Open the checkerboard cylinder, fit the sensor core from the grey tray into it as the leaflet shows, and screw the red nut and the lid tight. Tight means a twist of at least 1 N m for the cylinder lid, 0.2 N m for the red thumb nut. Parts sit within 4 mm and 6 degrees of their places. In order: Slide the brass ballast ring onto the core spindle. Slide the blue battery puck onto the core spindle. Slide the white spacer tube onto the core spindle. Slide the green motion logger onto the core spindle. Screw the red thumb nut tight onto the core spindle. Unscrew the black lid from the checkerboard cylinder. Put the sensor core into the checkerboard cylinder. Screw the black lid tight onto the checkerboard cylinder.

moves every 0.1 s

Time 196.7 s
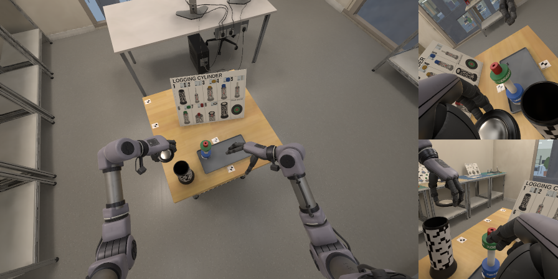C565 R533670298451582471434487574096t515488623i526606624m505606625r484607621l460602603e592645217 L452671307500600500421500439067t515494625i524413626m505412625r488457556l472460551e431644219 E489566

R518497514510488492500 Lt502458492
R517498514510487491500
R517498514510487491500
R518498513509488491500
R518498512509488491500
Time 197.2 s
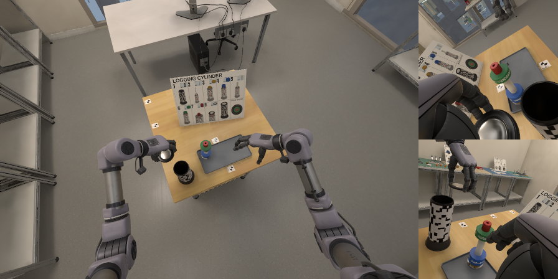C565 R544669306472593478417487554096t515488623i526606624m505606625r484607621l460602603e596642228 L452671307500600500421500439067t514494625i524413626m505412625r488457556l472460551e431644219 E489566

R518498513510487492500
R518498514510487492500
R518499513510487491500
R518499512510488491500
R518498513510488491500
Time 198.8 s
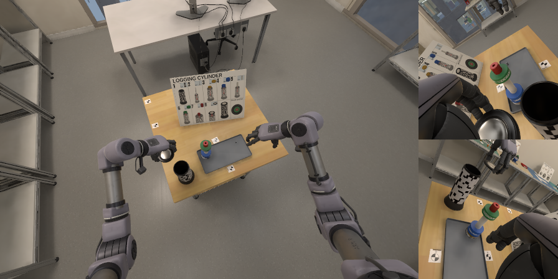C565 R560668317500600500402500519096t515488623i526606624m505606625r488553606l469561606e597638238 L452671307500600500421500439067t515494625i524413626m505412625r488457556l472460551e431644219 E489566

Rr501474451l507462450
Rl502489463
Rr500500491
Rr500500497l500501496
Rr500500499 B500500502
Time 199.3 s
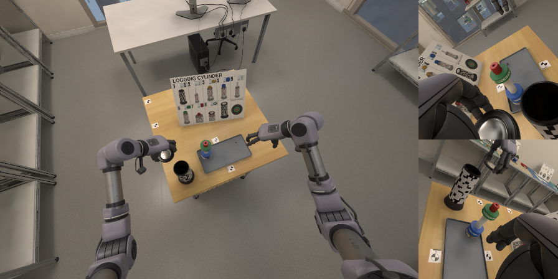C565 R560668317500600500402500519096t515488623i526606624m505606625r489540566l473538560e597638238 L452671307500600500421500439067t515494625i524413626m505412625r488457556l472460551e431644219 E489566

Rl500500499 B500502510
B500505523
B500508537
B499511549
B499513558
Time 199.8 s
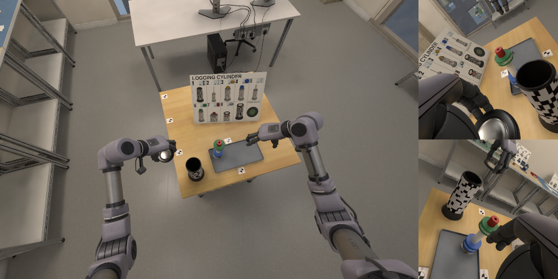C566 R556672323500600500401500515096t515488623i526606624m505606625r489540566l473538559e598643244 L448675309500600500424500436067t515494625i524413626m505412625r488457556l472460551e432648222 E489566

B499515566
B499516571
R500500500 B498516573
B498516573
B499516570
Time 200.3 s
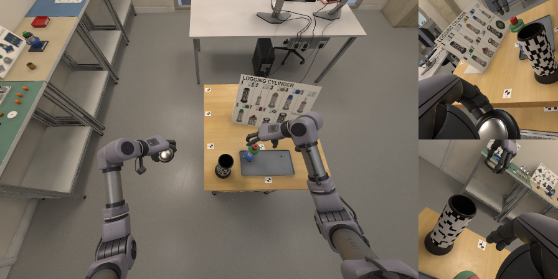C565 R555671324500600500401500515096t515488623i526606624m505606625r489540566l473538559e597642245 L447674310500600500424500435067t515494625i524413626m505412625r488457556l472460551e432647224 E489566

B499515566
B499513557
B499510548
B499508535
B500505523
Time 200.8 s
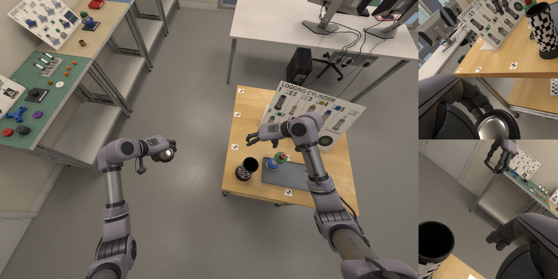C566 R560673323500600500402500518096t515488623i526606624m505606625r489540566l473538559e599644244 L452677312500600500422500438067t515494625i524413626m505412625r488457556l472460551e433650224 E489566

B500502510
hold
hold
hold
hold
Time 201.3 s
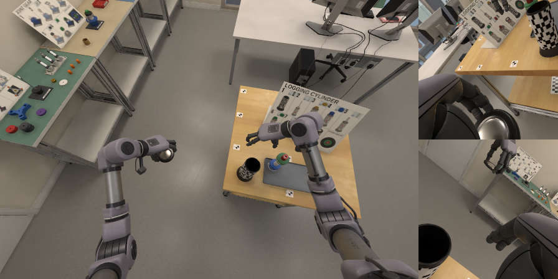C566 R557670319500600500402500517096t515488623i526606624m505606625r489540566l473538559e595641241 L449674308500600500422500438067t515494625i524413626m505412625r488457556l472460551e430647220 E489566

R519503495500494501500t500507501i500498500m500498500
R537506490500488501500t500511501i499495501m500494500
R545506488500487501500t500513501i499492501m500491500
R543506488500487502500t500512501i499491501m500489501
R543506487500487502500t500511500i499490500m500489500
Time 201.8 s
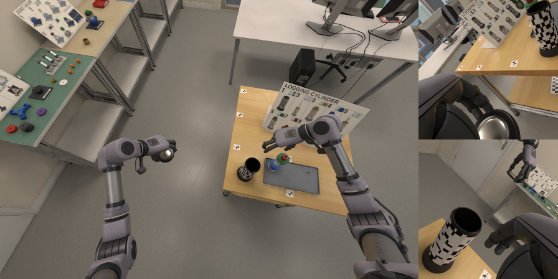C566 R577673313498600500400498496077t515504624i525596626m505596625r489540566l473538559e613630239 L449674308500600500422500438067t515494625i524413626m505412625r488457556l472460551e430647220 E489566

R544506488500486502500t500511500i499490500m500489500
R544507488499486502500t500511500i499490500m500489500
R539506489499488502500t500511500i499489500m500489500
R523503493500493501500t500509500i499489500m500489500
R507501498t500502500i499489500m500489500
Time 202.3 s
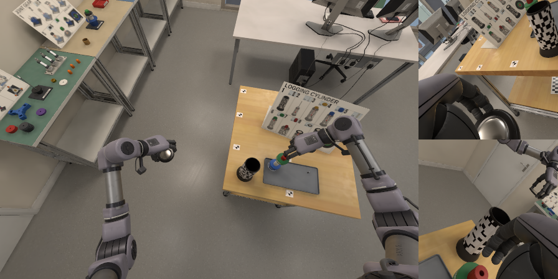C566 R595676308494600499403494476044t515519624i523579626m505578625r489540566l473538559e623620238 L449674308500600500422500438067t515494625i524413626m505412625r488457556l472460551e430647220 E489566

Rt500502500i500495500m500495500
Rt500502500i500495500m500496500
Rt500509499i500495499m500496499r500500499l500500499
R496503500t500499500i500499500m500499500r500500499l500499500
R486511500t500499500r500499500l500500501
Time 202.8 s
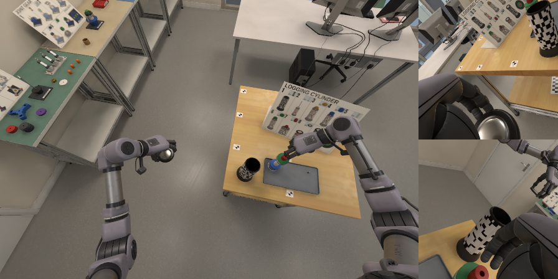C566 R594677308495600499403495476034t515522624i523572625m505572625r489540565l473537559e622621238 L449674308500600500422500438067t515494625i524413626m505412625r488457556l472460551e430647220 E489566

R479518499t500498500i500501500m500501500r500500501l500500501
R485519499
R495515500
R500508500
R500503500
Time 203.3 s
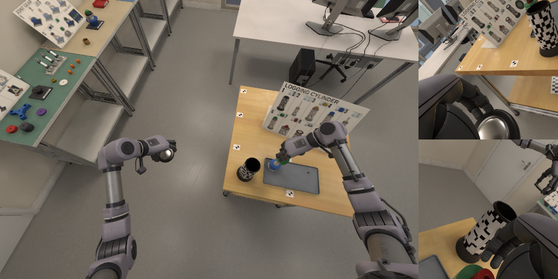C566 R589685308495600499403495477035t515522624i523572625m505572625r489540567l473537560e616628238 L449674308500600500422500438067t515494625i524413626m505412625r488457556l472460551e430647220 E489566

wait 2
Rt500501500i500498500m500498500
Rt500505500i500495500m500495500
Rt500508500i499492500m500492500
Rt500510500i499490500m500490500
Rt499500500i500501500m500501500
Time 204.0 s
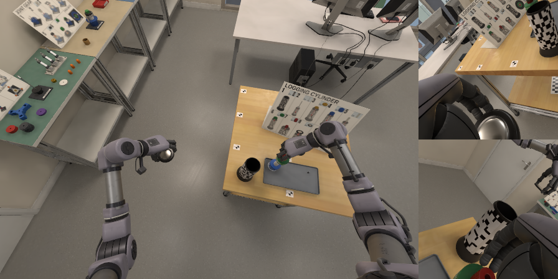C566 R589685308495600499403495477021t515528624i522564625m505565625r489540567l473537560e616628238 L449674308500600500422500438067t515494625i524413626m505412625r488457556l472460551e430647220 E489566

Rt501509497i500498498m500498498r500500498l500500498
Rt502521492i500493497m500493496r500500497
Rt504533486i499485495m500486494r500500497l500500497
Rt503530486i499486495m500485493r500500497
Rt504532485i499483494m500481491r500500497l500500498 L500500500
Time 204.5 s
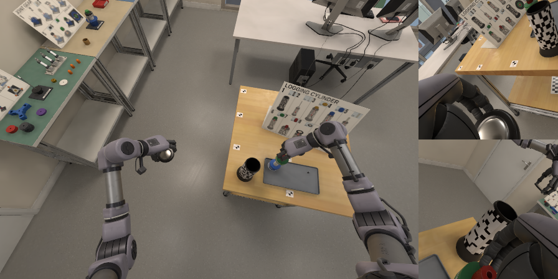C566 R589685308495600499403495477015t516534622i522562624m505565624r489540563l473537557e616628238 L449674308500600500422500438067t515494625i524413626m505412625r488457556l472460551e430647220 E489566

Rm500480491r500500497l500500498
Rr500500497l500500498
Rt504532485r500501497l500500498
hold
Rt504533484r500501498l500501498
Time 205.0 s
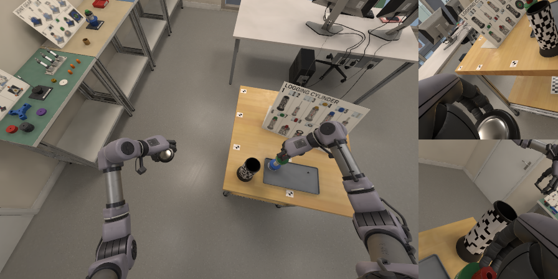C566 R589685308495600499403495477015t515533623i522561624m505564624r488541559l473537554e616628238 L449674308500600500422500438067t515494625i524413626m505412625r488457556l472460551e430647219 E489566

R499499500
R499498500r500501498l500501498
R500496500
R501493501
R500492501r500501499l500501499
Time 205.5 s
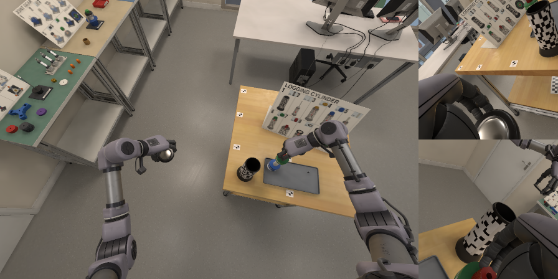C566 R589683308495600499403495477015t515533623i522561624m505564624r488542556l473539552e616627238 L449674308500600500422500438067t515494625i524413626m505412625r488457556l472460551e430647220 E489566

R500494501
R500496500
hold
hold
R501494501
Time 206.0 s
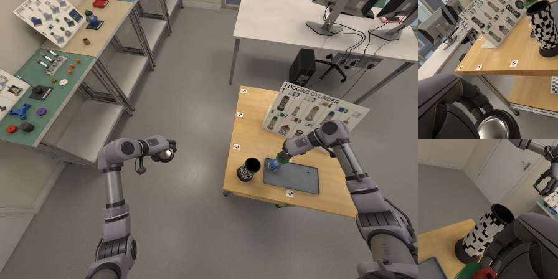C566 R589682308495600499403495477015t515533623i522561624m505564624r488543555l472540551e617627238 L449674308500600500422500438067t515494625i524413626m505412625r488457556l472460551e430647220 E489566

R501488501
R500482501
R500477500
R500469500
R500463501
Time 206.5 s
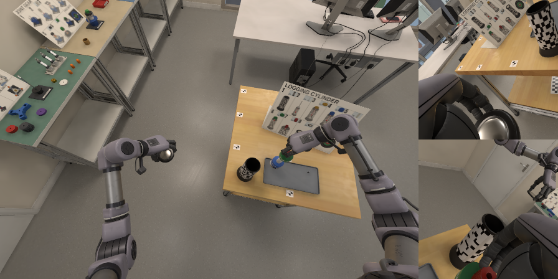C566 R589670308495600499403495477015t515533623i522561624m505564624r488543555l472540551e623620238 L449674308500600500422500438067t515494625i524413626m505412625r488457556l472460551e430647220 E489566

R499458500
R496456499
R492456499
R488456498
R483459496
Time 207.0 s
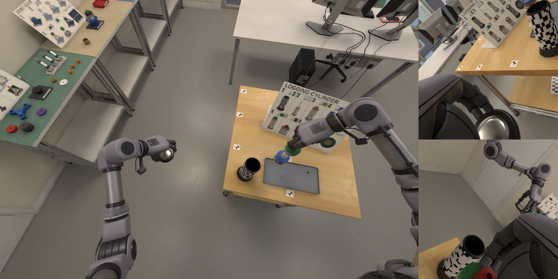C566 R584646307495600499403495476015t515533623i522561624m505564624r488543555l472540551e633604240 L449674308500600500422500438067t515494625i524413626m505412625r488457556l472460551e430647220 E489566

R479464495
R474473494
R469479492
R466486491
R465491492
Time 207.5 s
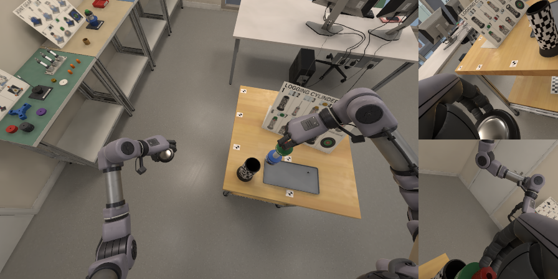C566 R568635303495600499403495477015t515533623i522561624m505564624r488543555l472540551e632604243 L449674308500600500422500438067t515494625i524413626m505412625r488457556l472460551e430647220 E489566

R466496492
R468498492
R472498493
R476498494
R482498496
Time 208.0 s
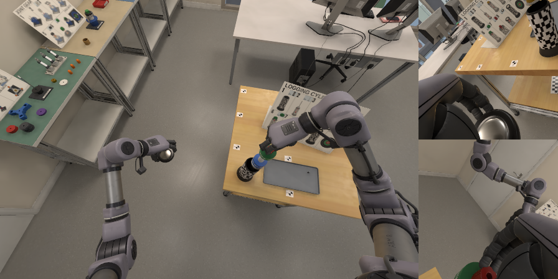C566 R553634298495600499403495477015t515533623i522561624m505564624r488543555l472540551e618622247 L449674308500600500422500438067t515494625i524413626m505412625r488457556l472460551e430647220 E489566

R486498497
R490498498
R494499499
hold
hold
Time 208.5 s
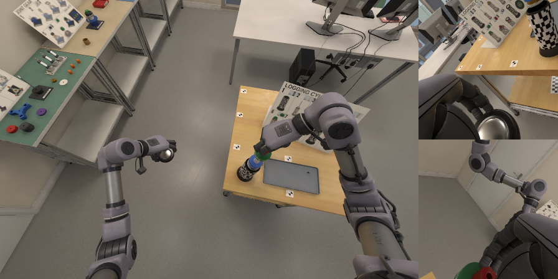C566 R549634298495600499403495477015t515533623i522561624m505564624r488543555l472540551e611628248 L449674308500600500422500438067t515494625i524413626m505412625r488457556l472460551e430647220 E489566

R500498500
hold
hold
hold
hold
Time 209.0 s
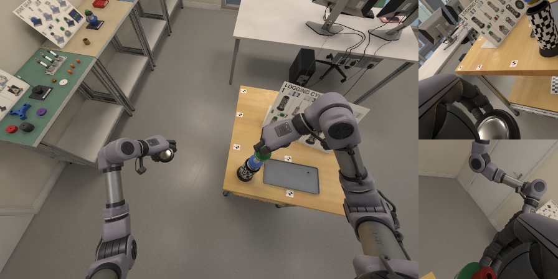C566 R549634298495600499403495477015t515533623i522561624m505564624r488543555l472540551e611628248 L449674308500600500422500438067t515494625i524413626m505412625r488457556l472460551e430647220 E489566

hold
R501500500
R501501500
R501502500501500500500
R501502499
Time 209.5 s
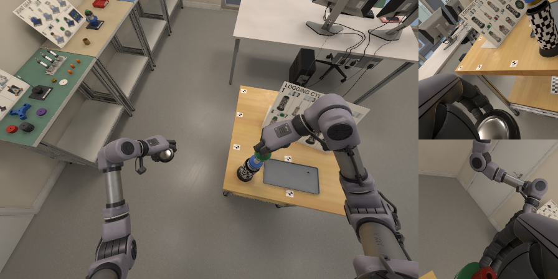C566 R549636297495600500403495476015t515533623i522561624m505564624r488543555l472540551e611628247 L449674308500600500422500438067t515494625i524413626m505412625r488457556l472460551e430647220 E489566

R501501499
R501501500501500500500
R501503500
R500505500t503532485m500480491l500501500
R500507500
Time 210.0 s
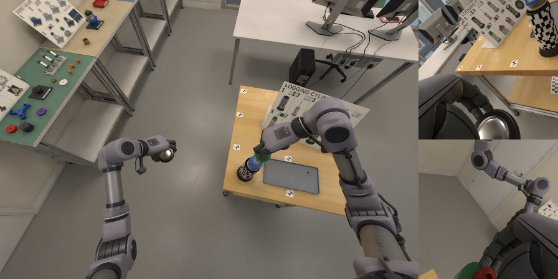C566 R549638297495600501403495476015t515533623i522561624m505564624r488543555l472540551e612628245 L449674308500600500422500438067t515494625i524413626m505412625r488457556l472460551e430647220 E489566

R500507500
hold
R500500501
hold
hold
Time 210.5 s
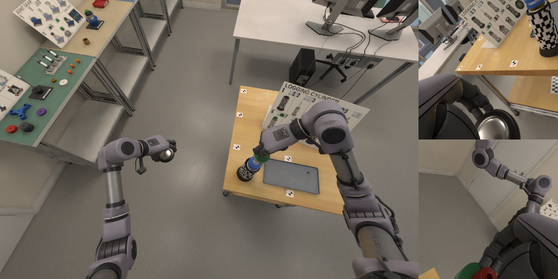C566 R549640297495600501403495476015t514533623i522560624m505564625r488543555l472540551e611630244 L449674308500600500422500438067t515494625i524413626m505412625r488457556l472460551e430647220 E489566

R500507500
R500516500 Lt503457492i499522498
R500525499
R501532500
R500537499t505532485i499487495m500479488
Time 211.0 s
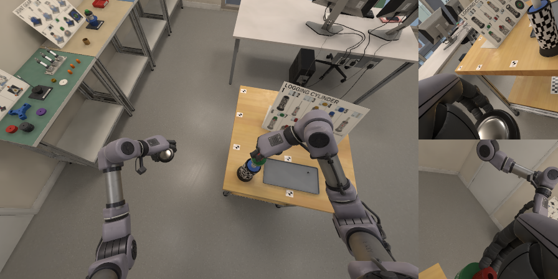C566 R549653297494600500403495477014t514533623i522559623m505565625r488543555l472540551e606636239 L449674308500600500422500438067t514495625i524413626m505412625r488457556l472460551e430647220 E489566

R499536500
R500536501
R500536500
R500535500
R500534500
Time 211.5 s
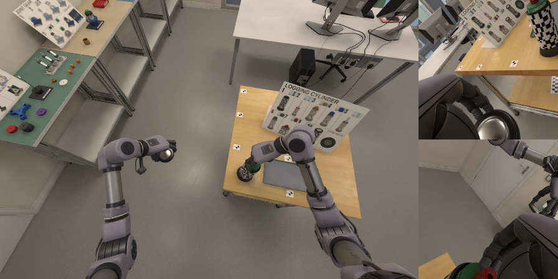C566 R549674297494600500403494477014t515533623i522559624m505564624r488543555l472540551e595644231 L449674308500600500422500438067t514495625i524413626m505412625r488457556l472460551e430647220 E489566

R500525500
R500517500
R500509500
R500505501
R500501501
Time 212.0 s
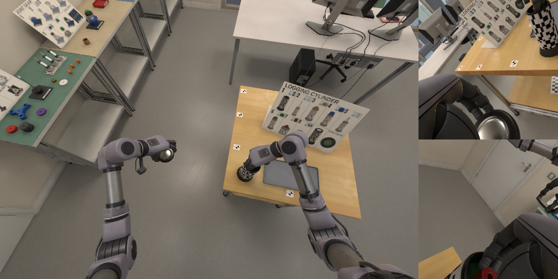C566 R549682297495600500403495477014t515533623i522559624m505564624r488543555l472540551e590646228 L449674308500600500422500438067t514495625i524413626m505412625r488457556l472460551e430647220 E489566

hold
hold
hold
hold
R500499500t504527489i499491497m500483492 Lt505457491m500522494
